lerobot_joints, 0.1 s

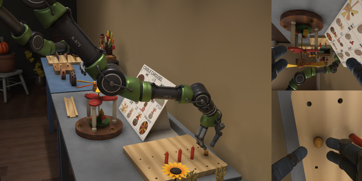R joints 40 32 53 13 -47 159, 580 -622 77, 0 0 -100, -90 43 0, 28, tips 0 -23 145, 12 22 146, -12 22 147. L joints 15 41 43 71 -83 151, 661 165 221, -33 -79 -51, 90 -43 9, 90, tips 0 54 145, 12 -53 146, -12 -53 146. Torso joints 705. Base. Camera -493 -1123 685, 73 61 -32, 65 -76 3
{"right_j1.pos": 40.5, "right_j2.pos": 32.0, "right_j3.pos": 53.1, "right_j4.pos": 13.1, "right_j5.pos": -46.6, "right_j6.pos": 159.2, "right_grip.pos": 23, "right_thumb_x.pos": 0.0, "right_thumb_y.pos": -23.3, "right_thumb_z.pos": 145.2, "right_index_x.pos": 11.5, "right_index_y.pos": 22.2, "right_index_z.pos": 146.4, "right_middle_x.pos": -11.5, "right_middle_y.pos": 22.1, "right_middle_z.pos": 146.5, "left_j1.pos": 14.5, "left_j2.pos": 40.6, "left_j3.pos": 43.1, "left_j4.pos": 71.0, "left_j5.pos": -82.8, "left_j6.pos": 150.9, "left_grip.pos": 72, "left_thumb_x.pos": 0.0, "left_thumb_y.pos": 54.4, "left_thumb_z.pos": 145.1, "left_index_x.pos": 11.5, "left_index_y.pos": -53.0, "left_index_z.pos": 146.3, "left_middle_x.pos": -11.5, "left_middle_y.pos": -52.9, "left_middle_z.pos": 146.4, "t1.pos": 705.2, "forward.pos": 0.0, "left.pos": 0.0, "turn_left.pos": 0.0}

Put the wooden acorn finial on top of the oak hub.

{"right_j1.pos": 40.5, "right_j2.pos": 32.4, "right_j3.pos": 51.3, "right_j4.pos": 13.3, "right_j5.pos": -45.4, "right_j6.pos": 158.9, "right_grip.pos": 23, "right_thumb_x.pos": 0.0, "right_thumb_y.pos": -22.6, "right_thumb_z.pos": 145.5, "right_index_x.pos": 11.5, "right_index_y.pos": 21.8, "right_index_z.pos": 146.5, "right_middle_x.pos": -11.5, "right_middle_y.pos": 22.2, "right_middle_z.pos": 146.3, "left_j1.pos": 14.5, "left_j2.pos": 40.6, "left_j3.pos": 43.0, "left_j4.pos": 71.0, "left_j5.pos": -82.8, "left_j6.pos": 150.8, "left_grip.pos": 72, "left_thumb_x.pos": 0.0, "left_thumb_y.pos": 55.0, "left_thumb_z.pos": 145.1, "left_index_x.pos": 11.5, "left_index_y.pos": -53.1, "left_index_z.pos": 146.1, "left_middle_x.pos": -11.5, "left_middle_y.pos": -52.8, "left_middle_z.pos": 146.2, "t1.pos": 705.2, "forward.pos": 0.0, "left.pos": 0.0, "turn_left.pos": 0.0}
